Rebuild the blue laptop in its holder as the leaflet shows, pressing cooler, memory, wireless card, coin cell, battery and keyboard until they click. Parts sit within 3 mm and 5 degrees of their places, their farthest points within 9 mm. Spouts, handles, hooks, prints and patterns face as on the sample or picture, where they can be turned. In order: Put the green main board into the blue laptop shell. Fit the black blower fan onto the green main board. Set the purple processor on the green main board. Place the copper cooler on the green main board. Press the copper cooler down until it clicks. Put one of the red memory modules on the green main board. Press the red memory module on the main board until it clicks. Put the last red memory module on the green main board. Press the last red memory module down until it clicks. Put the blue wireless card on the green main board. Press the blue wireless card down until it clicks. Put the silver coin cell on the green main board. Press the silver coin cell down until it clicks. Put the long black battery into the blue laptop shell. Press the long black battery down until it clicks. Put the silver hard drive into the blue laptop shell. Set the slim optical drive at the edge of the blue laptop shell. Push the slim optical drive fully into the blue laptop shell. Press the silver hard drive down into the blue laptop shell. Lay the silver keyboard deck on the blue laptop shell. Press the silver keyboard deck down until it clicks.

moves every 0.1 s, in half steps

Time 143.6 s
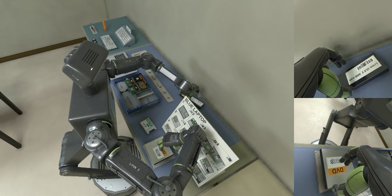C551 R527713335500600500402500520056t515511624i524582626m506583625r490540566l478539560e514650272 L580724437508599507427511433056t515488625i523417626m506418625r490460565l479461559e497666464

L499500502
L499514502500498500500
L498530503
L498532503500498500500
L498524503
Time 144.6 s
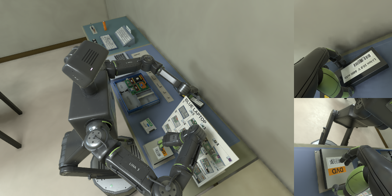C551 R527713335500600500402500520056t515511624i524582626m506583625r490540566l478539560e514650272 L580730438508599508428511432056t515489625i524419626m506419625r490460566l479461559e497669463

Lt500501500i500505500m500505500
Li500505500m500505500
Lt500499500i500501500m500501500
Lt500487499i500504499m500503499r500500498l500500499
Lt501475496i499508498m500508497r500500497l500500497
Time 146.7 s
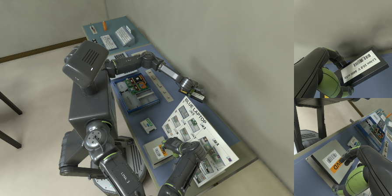C551 R528713330499600500430500572056t515511624i524582626m506583625r490540566l478539560e501651259 L578716439506599509440511420050t515487624i524422625m507422625r490458556l478458551e498662463

R498496492498536499500 L447478522500464500500
R498496492498536499500 L443486525500464500500
R501498491501536498500 L443492525499464502500e494490513
R499498490501536498500 L442494522499464502500e494480513
R499498490500536500500 L441494523500464500500e498470511
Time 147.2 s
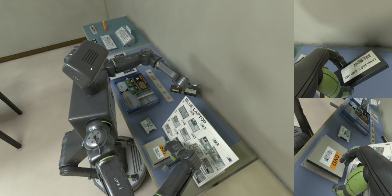C551 R529713327500600500462500593056t515511624i524582626m506583625r490540566l478539560e492652252 L561714445503599510474510404050t515487624i524422625m507422625r490458556l478458551e496660467

R499498490500536500500e467506481 L441496523502464501500e497468512
R499498490500536500500e468500483 L443496525501464503500e493466510
R500496493500536500500 L444494523499464502500e494466508
R498498492500536500500 L441498523499464502500e488466514
R499498490500536500500 L440496525500462500500e489466512
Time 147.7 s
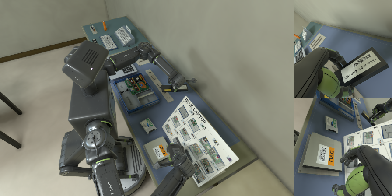C551 R529713324500600500496500600056t515511624i524582626m506583625r490540566l478539560e482654247 L546714451499599510507510401050t515487624i524422625m507422625r490458556l478458551e494651471

R499498490500536500500 L441494523500462500500e487464513
R499496490498536499500 L443494525499464502500e488464511
R499498490498536499500 L443496525499464502500e485464512
R500498493500536500500 L444494523499464502500e486466510
R500498493500536500500 L442496522499464502500e483466511
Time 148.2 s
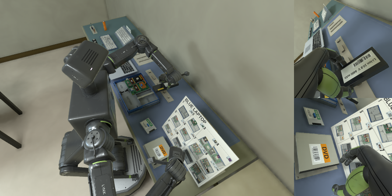C551 R530713322500600500530500596056t515511624i524582626m506583625r490540566l478539560e474656244 L531714458496599509540510409050t515487624i524422625m507422625r490458556l478458551e490641474

R499496490500536500500 L441494523500464500500e480472516
R501498488500536500500 L441494523500464500500
R499498490498536499500 L442496522499464502500
R500498493498538499500 L442496519499464502500
R501496491500536500500 L441496513500464500500
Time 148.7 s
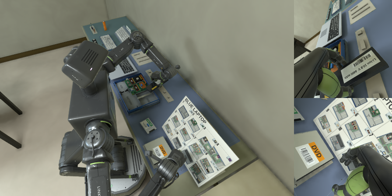C551 R530713319500600500558500582056t515511624i524582626m506583625r490540566l478539560e467657242 L517714463493600507566510426050t515487624i524422625m507422625r490458556l478458551e483639482

R499498490500536500500 L439494505502464501500
R499498490500534500500 L440494496501464503500
R499498494500522500500 L441494487499464502500
L443496481500464500500
L446496474500464500500
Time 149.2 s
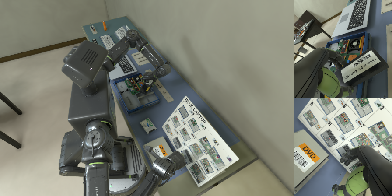C551 R531713317500600500575500566056t515511624i524582626m506583625r490540566l478539560e465658241 L499714460491599505589510455050t515487624i524422625m507422625r490458556l478458551e475640489

L449496469499464502500e482498512
L449496464499464502500
L451494462500464500500t503470494i498515498r500499500
L451494462500464500500
L451496465500464500500
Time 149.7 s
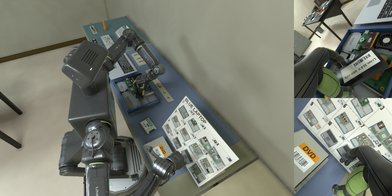C551 R531713317500600500575500567056t515511624i524582626m506583625r490540566l478539560e465658241 L486714450490599501599510488050t516487624i523422625m506422625r490457556l478458551e470640492

L451496465499464502500
L452494464499464502500
L452494464500464500500
L452496464500464500500
L451498462498464499500
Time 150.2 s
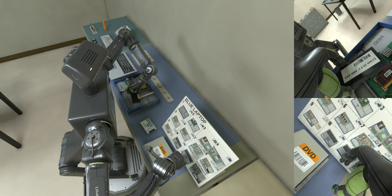C551 R531713317500600500575500567056t515511624i524582626m506583625r490540566l478539560e465658241 L473714440490600498597510522050t516487624i523422625m506422625r490457556l478458550e462642497

L451500465497464501500
L459508471499466502500
L469514477500472500500
L483508489500484500500
Lt501469493
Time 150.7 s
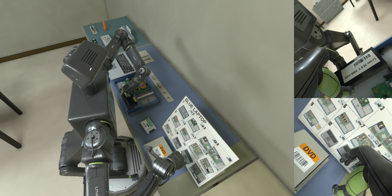C551 R530713317500600500575500567056t515511624i524582626m506583625r490540566l478539560e465658241 L465717434491600495589510544050t516487624i523422625m506422625r490457556l478458550e454646501

L500496500
hold
hold
hold
L499498502
hold
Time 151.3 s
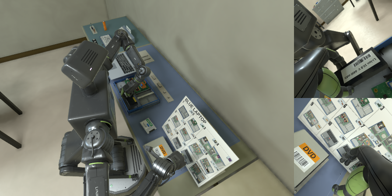C551 R531713317500600500575500567056t515511624i524582626m506583625r490540566l478539560e465658241 L465717434491599495589510544050t516487624i523422625m506422625r490457556l478458550e454646501

hold
hold
L499504497503502499500
L498512496506506499500
L498518496
L497520498
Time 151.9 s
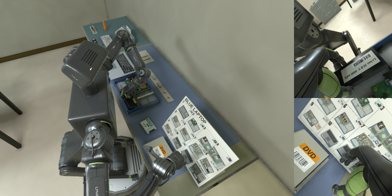C551 R531713317500600500575500567056t515511624i524582626m506583625r490540566l478539560e465658241 L465720433491600498591509541050t516487624i523422625m506422625r490457556l478458550e458646500

L497518501
L499514502e503514499
L499510502e499518502
L499506502t500477496i499511498m500511497e495516504
Lt500492499i500504499m500504499e496508502
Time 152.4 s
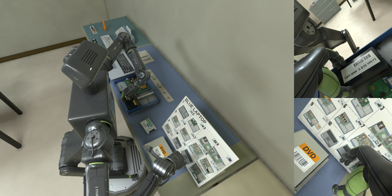C551 R531713317500600500575500567056t515511624i524582626m506583625r490540566l478539560e465658241 L465724433491600498591509541050t516487624i523422625m506422625r490457556l478458550e458650500

Lt500501500i500499500m500499500
Lt500503500i500497500m500496500
Lt500503500i500496500m500496500
Lm500496500
hold
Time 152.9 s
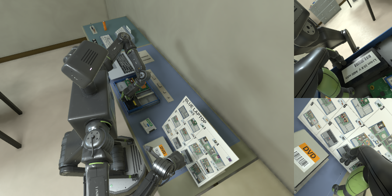C551 R531713317500600500575500567056t515511624i524582626m506583625r490540566l478539560e465658241 L465724434491600498591509542058t516492624i523419625m506420625r490457556l478458550e458650500

Lm500497501
Li500498501m500496501
Li500497501
Li500497500
hold
L498490499m500496501
L497480498t499493500i500504500m500503501r500503510l501503509
L497484501t499487500i500510500m500505500
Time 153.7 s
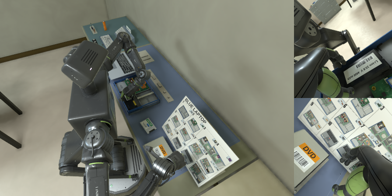C551 R531713317500600500575500567056t515511624i524582626m506583625r490540566l478539560e465658241 L465722433492600498591509542054t515489624i523419626m506419626r490459561l479460555e457650500

hold
Lt500496500m500506499
Lt500497500m500506500
Lt501495499i500504499m500504499
Lt500498500i500501500m500502500
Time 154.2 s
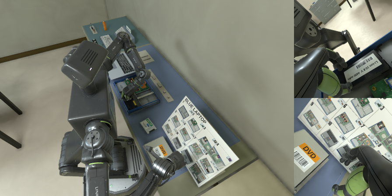C551 R531713317500600500575500567056t515511624i524582626m506583625r490540566l478539560e465658241 L465721434491600498591509542037t515479624i523428625m506427625r490460566l479461559e457649500

Lt501493499i500504499m500504499r500500499l500500499
L497500501501500498500t500501500i500499500m500500501r499500500l500500501
L497500501502496489500m500499500l500500501
L497504501504494483500r500500501
L496510502503496488500
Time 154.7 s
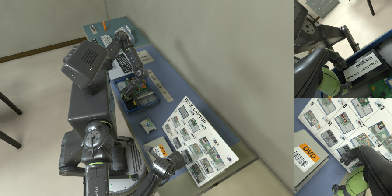C551 R531713317500600500575500567056t515511624i524582626m506583625r490540566l478539560e465658241 L465722433498600499590502544035t515478624i523428625m506428625r490460566l479461560e455649501

L496516502
L499520502
L501524503i501499501l500500499
L501532503
L502536504t500495500i500501500m500502500r500500499
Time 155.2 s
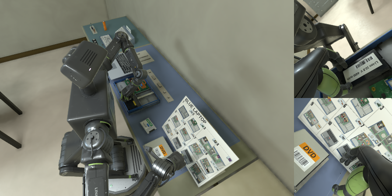C551 R530713317500600500575500567056t515511624i524582626m506583625r490540566l478539560e465658241 L464723433501600501590499544036t515480623i524430625m506429624r490460566l479461559e454650502

L501538506t500490499i499502500m500503499r500500497l501500497
L502500504500500500500t501486498i499504500m500505499
Lr500500497
Lt501491499i500504500m500503500r500500497l501500497
Lr500500497
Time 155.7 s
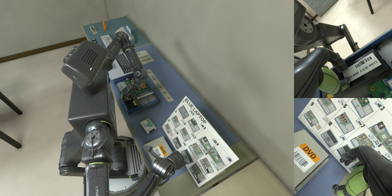C551 R531713317500600500575500567056t515511624i524582626m506583625r490540566l478539560e465658241 L464723434500600501590499544017t516466622i523434624m506434624r490460562l479461555e454650501

Lr500500497
Lt499511503i501497501m500497502r500500499
Lt499514502i501492501m500494501r500499504l500500503
Li501491501m500494501
Lt499507501i501494501m500498501l500500503
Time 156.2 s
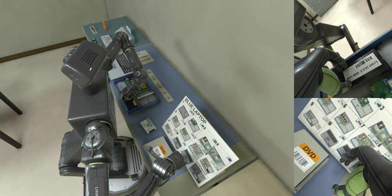C551 R530713317500600500575500567056t515511624i524582626m506583625r490540566l478539560e465658241 L464723433500600501590499544031t516475624i524429625m506429625r490460564l479461557e454650501

L501496503498500499500t499514501i500487501m500491501r500500502l500500502
L501486503497500501500t499515500i500486500m500490500r500500502l500500502
L500482500497500501500t500509500i500491500m500492500
Lt500501500i500501500m500499500l500500501
Lt500497500i500505500
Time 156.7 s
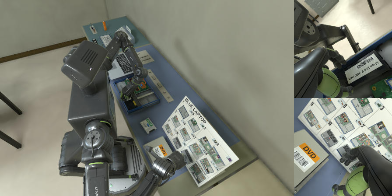C551 R530713317500600500575500567056t515511624i524582626m506583625r490540566l478539560e465658241 L465720433500600500590500544053t515487624i524418626m506421626r490460566l479461559e453649502

hold
hold
L499494502t500499500
L499488502
L499484502
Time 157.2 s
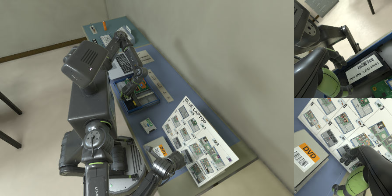C551 R531713317500600500575500567056t515511624i524582626m506583625r490540566l478539560e465658241 L465719434500600499590500544049t515485624i524422625m506421626r490460566l479461560e453649502

L500482500
L500486500
hold
hold
hold
B496504500
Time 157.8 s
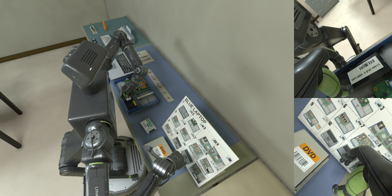C551 R530713317500600500575500567056t515511624i524582626m506583625r490540566l478539560e465658241 L465717434500600500590500544049t515485624i524422625m506421626r490460566l479461560e452648502

B487513500
B476523499
B468530499
B468531499
L496498502 B475524499
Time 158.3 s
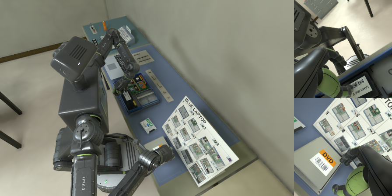C551 R515712327500600500575500566056t515511624i524582626m506583625r490540566l478539560e450658251 L449717443501600499590500544049t515485624i524422625m506421626r490460566l479461560e437648512

B487512499
hold
hold
hold
hold
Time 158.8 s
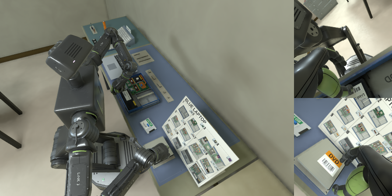C551 R513714328499600500575500566056t515511624i524582626m506583625r490540566l478539560e446658253 L448717444500600500590500544049t515485624i524422625m506421626r490460566l479461560e435648513

hold
hold
hold
hold
L519500479t500498500i500503500m500503500
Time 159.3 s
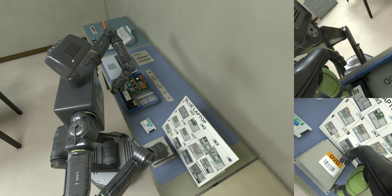C551 R512713328500600500575500566056t515511624i524582626m506583625r490540566l478539560e446658253 L446717445500600500590500544049t515485624i524422625m506421626r490460566l479461560e434648514

L535500458500498500500t500488500i500512500m500513500
L549500444500496500500i500512500
L558500435500496500500t500489500m500508500
L562500428500496500500t500497500i500505500m500505500
L564500425500496500500t500497500
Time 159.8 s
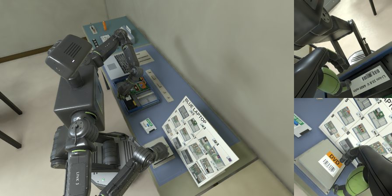C551 R512713328500600500575500566056t515511624i524582626m506583625r490540566l478539560e446658253 L460717429500600500589500546023t515472624i524434626m506434626r490460566l479461560e456646502

L566500426498496499500t500498499m500503499e576496435
L565500428498494499500t501490498i499506499m500505498r500500498l500500498
L564500425t500498499i499502499m500501499r499500500l500499500
L563502427500496500500t500494499i499504499m500503499r500500498l500500499
L563500427498496499500t499504501i500497500m500497501r500500501l500500501
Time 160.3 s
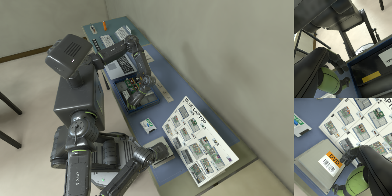C551 R512713328500600500575500566056t515511624i524582626m506583625r490540566l478539560e446657253 L478717408499600500587501550013t515467623i523439625m506439624r490460565l479461559e475647483

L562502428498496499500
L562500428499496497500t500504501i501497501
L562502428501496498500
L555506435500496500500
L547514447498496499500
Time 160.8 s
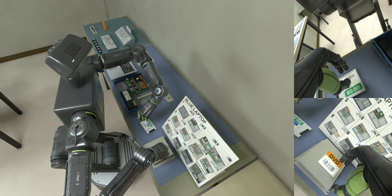C551 R512713328500600500575500566056t515511624i524582626m506583625r490540566l478539560e446657253 L495719388499600501585501553019t515470624i524436626m506436625r490460566l479461559e485651462

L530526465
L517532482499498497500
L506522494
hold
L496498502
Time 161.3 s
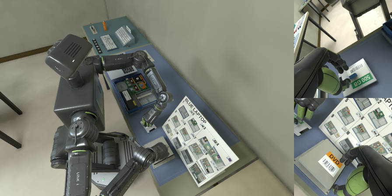C551 R512713328500600500575500566056t515511624i524582626m506583625r490540566l478539560e446657253 L500724383500600500584500554019t515470624i524436626m506436625r490460566l479461559e487656455

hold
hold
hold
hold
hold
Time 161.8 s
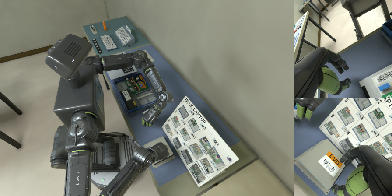C551 R512713328500600500575500566056t515511624i524582626m506583625r490540566l478539560e446657253 L500724383500600500584500554019t515470624i524436626m506436625r490460566l479461559e487656455

L501478510
L501460524
L505464551
L507482572500502500500
L507498579
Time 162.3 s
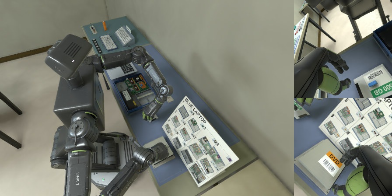C551 R512713328500600500575500566056t515511624i524582626m506583625r490540566l478539560e446657253 L501718393500600500584500554019t515470624i524436626m506436625r490460566l479461559e485652464

L507512572500502500500
L505526547
L502532523
L499520509
L498506503
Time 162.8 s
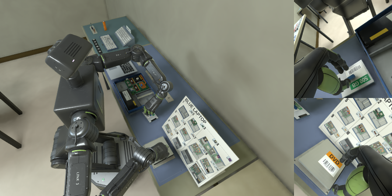C551 R512713328500600500575500566056t515511624i524582626m506583625r490540566l478539560e446657253 L503724404499600500585501553019t515470624i524436626m506436625r490460566l479461559e482655470

hold
hold
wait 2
L497496501
hold
hold
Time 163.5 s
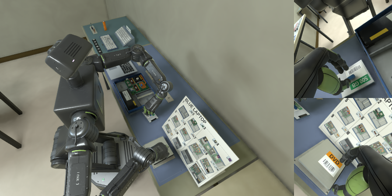C551 R512713328500600500575500566056t515511624i524582626m506583625r490540566l478539560e446657253 L503724404500600500585500553019t515470624i524436626m506436625r490460566l479461559e482655470

hold
L497518501500502500500
L496534502
L496534502
L497524501
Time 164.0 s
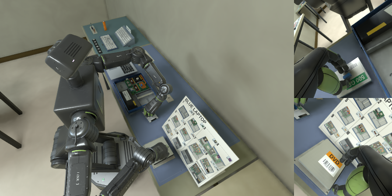C551 R512713328500600500575500566056t515511624i524582626m506583625r490540566l478539560e446657253 L502730404499600500585501553019t515470624i524436626m506436625r490460566l479461559e483658469

L497514501
L497504501499500497500
Lt500496500i500506500m500505500
hold
Li500506500m500505500
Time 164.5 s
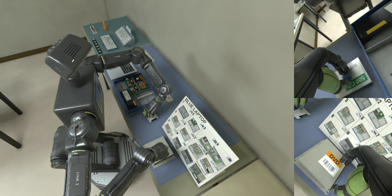C551 R512713328500600500575500566056t515511624i524582626m506583625r490540566l478539560e446657253 L502731403500600500585500553013t515468624i524440626m506440625r490460566l479461559e483658469

Lt500501500i500506500m500505500
Li499507499m500505500
Li499508499m500505500
Lm500505500
Lt500493499i499503499m500502499r500500499
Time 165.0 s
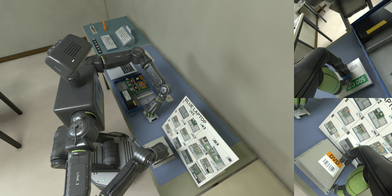C551 R512713328500600500575500566056t515511624i524582626m506583625r490540566l478539560e446657253 L503731403500600500585500553007t515470624i524448626m506448626r490460566l479461559e483658469

Lt501487497i499504498m499503497r500500497l500500498
Lt502482495i498506497m499505496l501500497
Lt502485495i498507496m499506496r500500497
Lt501485495i498509496m500508496r500500497l501499497
Lr500500497
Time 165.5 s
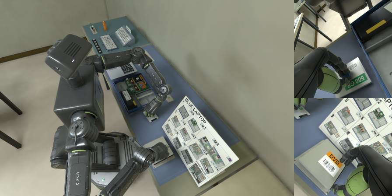C551 R512713328500600500575500566056t515511624i524582626m506583625r490540566l478539560e446657253 L503731404501600500585499553003t515466624i523448625m506447624r490460561l479460556e483658469

Lr500500497l500500498
Lr500500497l500500498
L496498502
L498492503t501485495m499507497r500499498l500499498
L499482502
